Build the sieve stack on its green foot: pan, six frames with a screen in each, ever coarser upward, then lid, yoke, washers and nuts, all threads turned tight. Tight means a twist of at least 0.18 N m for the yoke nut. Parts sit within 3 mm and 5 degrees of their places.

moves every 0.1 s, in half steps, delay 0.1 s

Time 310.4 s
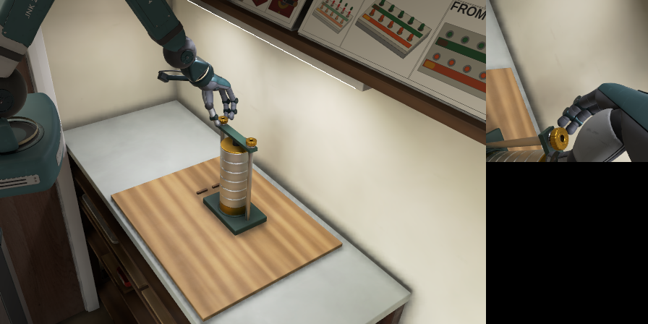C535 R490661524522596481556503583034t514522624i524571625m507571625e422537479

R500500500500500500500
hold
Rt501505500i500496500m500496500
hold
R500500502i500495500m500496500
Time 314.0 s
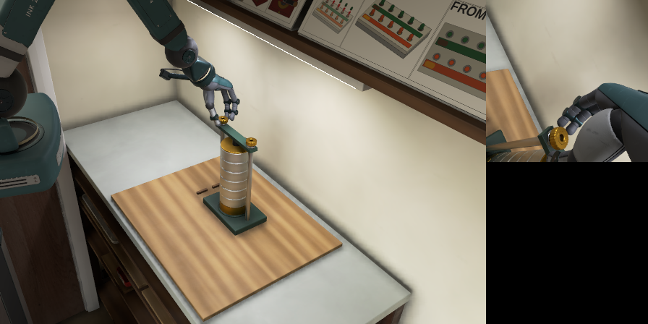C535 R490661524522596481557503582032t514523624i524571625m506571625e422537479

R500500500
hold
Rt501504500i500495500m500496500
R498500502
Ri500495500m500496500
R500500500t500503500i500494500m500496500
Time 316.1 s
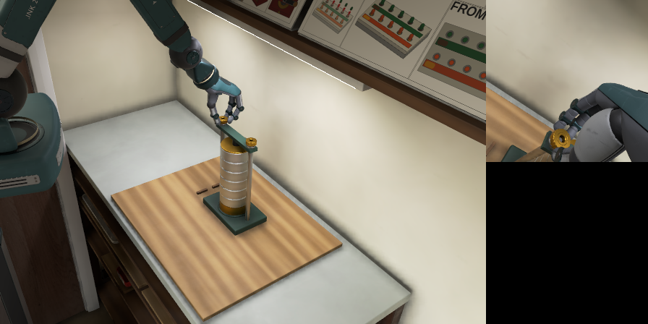C535 R490661524493599509592503538016t510530623i525562626m506562624e424538478

R499500494521530508500t512528489i496483493m500488495
Rt513527489i496482493
hold
R498500500500500500500
Rt511521493i496486495m499491496
Rt504507499i498495499m500497499
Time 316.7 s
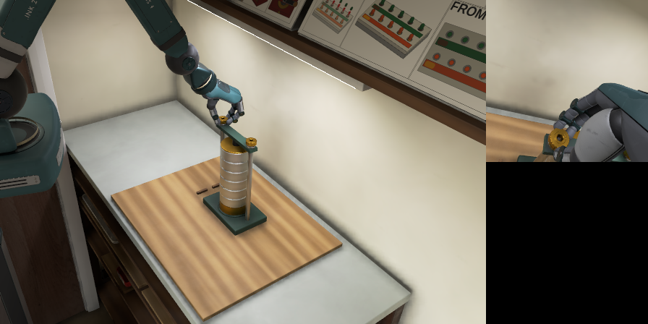C535 R491661524492597522598504521016t508531623i525562626m507562625e424537477

Rt500499500i500501500m500501500
Rt500497500i500503500m500503500
Rt501495500i500505500m500504500
Rt504485501i499514499m500514500
Rt506487501i499513499m500516500
R502500498t505492501i499508499m500510500
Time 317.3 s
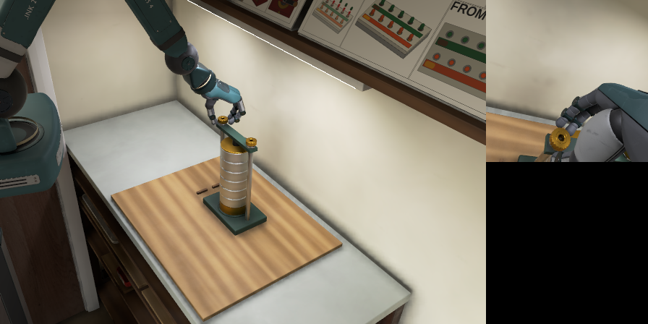C535 R490661524492597522598504521041t511519624i525575626m507575625e424537477

Rm500502500
Rt502501500i499499500m500498500
R500496500t501501500
R496478497
R487458491498498498500
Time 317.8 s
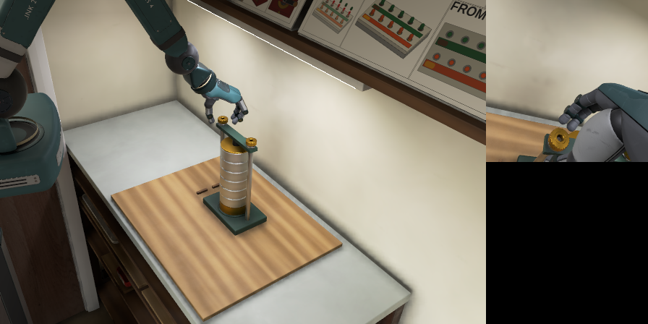C535 R490659524492597522598504521044t515517624i524576625m507577625e422536476

R465450478496492497500
R441454463491488495500
R422466453489486495500
R415476450489484495500
R428482456489486495500
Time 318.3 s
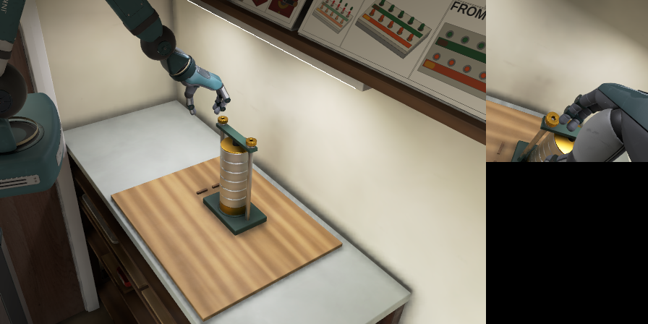C535 R475649513494599515595501531044t515517624i524576625m507577625e405527466

R448488468492490497500
R472496483
R489500495498498500500
hold
hold
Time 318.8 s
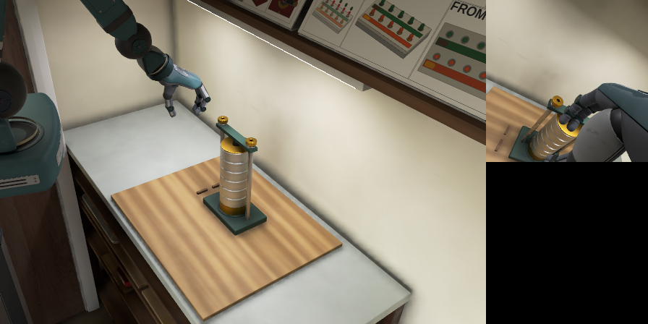C535 R467647509496599511593500536044t515517624i524576625m507577625e398526462

R528502495494498499500t501504500i500496500m500496500
R559504487487494495500t501507499i500497500m499497500
R584506482483490494500t500503500i500497500m500497500
R598508478481488492500t501509498i500496499m500496499
R602510476481486492500t500498500i501500500m500501500
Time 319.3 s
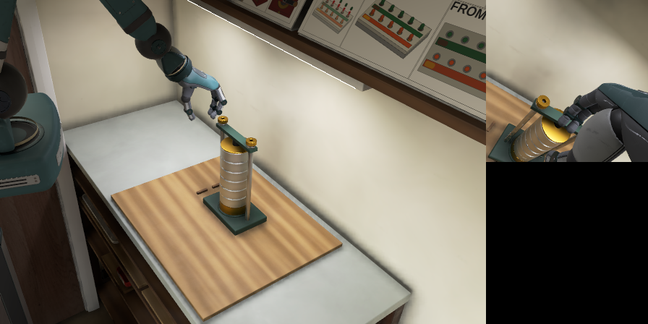C535 R484648505499600500591501542034t515523624i524572625m507573625e408528465

R602512474481484492500t501508499i500496500m500496500
R598518474481484492500t499496501i500501501m500500501
R586524478483484492500m500500501
R560530483487488493500i500502500
R537530488494494497500
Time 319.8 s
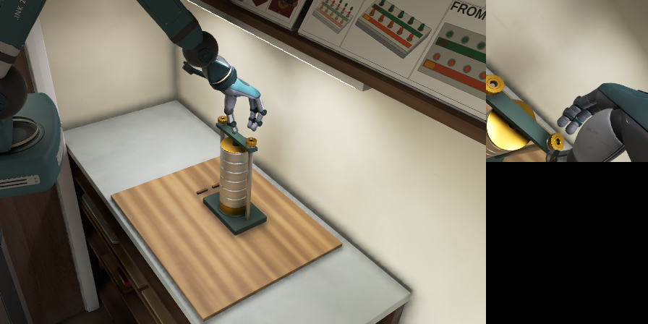C535 R507654500505599484584504554034t515522624i524572626m507572625e425536469

R515520494498498498500
hold
hold
hold
R500502500495490495500t500501500m500499500
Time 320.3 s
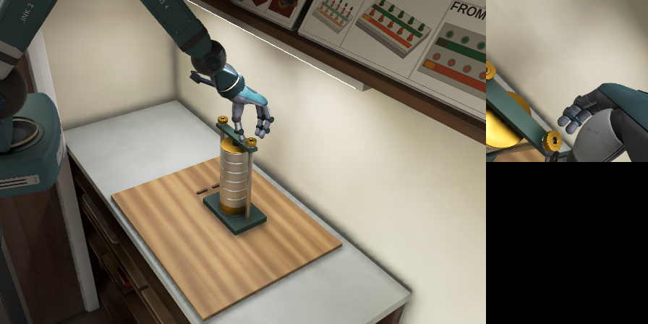C535 R509657499506598483584504555035t515522624i524572625m507572625e428538469

R498504500489482491500t501505499i500498499m500497499
R496504500487478490500t500501500i500501500m500499500
R498504500489480489500t500505499i500498500m500498499
R498510500493488495500t501509499i499496500m500496499
R498516500498496498500t501512498i499493499m500494498
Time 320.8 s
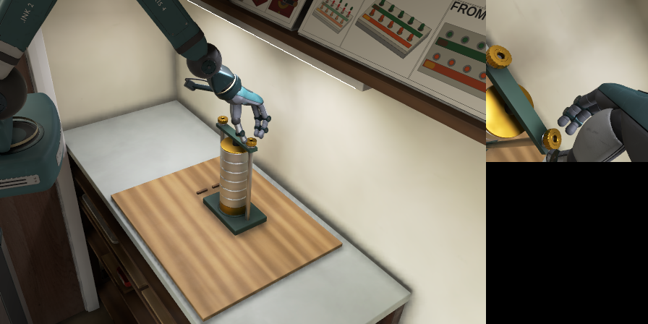C535 R509658498517596476574504567027t515527623i524570625m507569625e428538470

R500516502t500496501i500501500m500502501
R500514500t499491502
Rt499490502i501504501
R502504500t500496500
Rt500499500
